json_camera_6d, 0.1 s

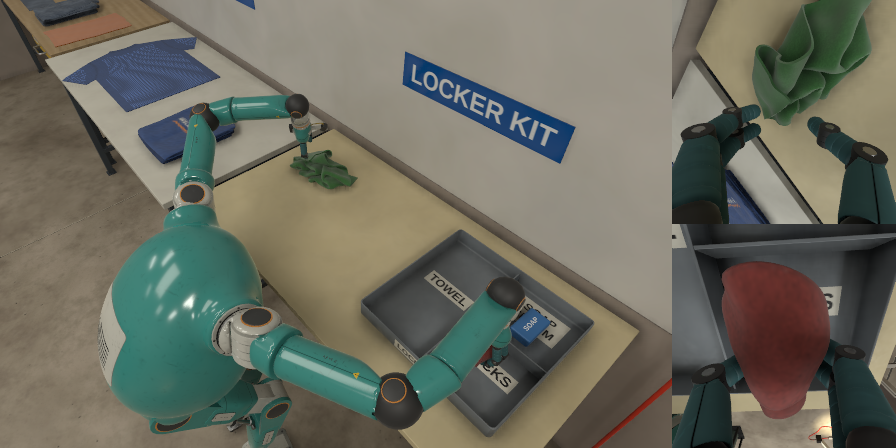R 342 303 1036, 3 69 72, 63 54 -55, 22, tips 0 -25 145, 12 15 146, -12 15 147. L -105 -271 1554, 5 37 93, -1 93 -37, 51, tips 0 35 145, 12 -33 146, -12 -33 146. Base. Camera 1856, -3 -70 -72
{"right": {"position": [0.342, 0.303, 1.036], "rotation": [0.775, -0.471, 0.422, 0.631, 0.544, -0.553], "gripper": 0.022, "thumb": [0.000, -0.025, 0.145], "index": [0.012, 0.015, 0.146], "middle": [-0.012, 0.015, 0.147]}, "left": {"position": [-0.105, -0.271, 1.554], "rotation": [0.999, -0.008, -0.053, -0.013, 0.928, -0.373], "gripper": 0.051, "thumb": [0.000, 0.035, 0.145], "index": [0.012, -0.033, 0.146], "middle": [-0.012, -0.033, 0.146]}, "base": [0.000, 0.000, 0.000]}

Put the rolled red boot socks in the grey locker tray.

{"right": {"position": [0.349, 0.331, 1.056], "rotation": [0.775, -0.473, 0.420, 0.631, 0.541, -0.556], "gripper": 0.021, "thumb": [0.000, -0.025, 0.145], "index": [0.012, 0.015, 0.147], "middle": [-0.012, 0.014, 0.147]}, "left": {"position": [-0.105, -0.265, 1.556], "rotation": [0.999, -0.008, -0.047, -0.008, 0.948, -0.318], "gripper": 0.051, "thumb": [0.000, 0.035, 0.145], "index": [0.012, -0.034, 0.146], "middle": [-0.012, -0.034, 0.146]}, "base": [0.000, 0.000, 0.000]}
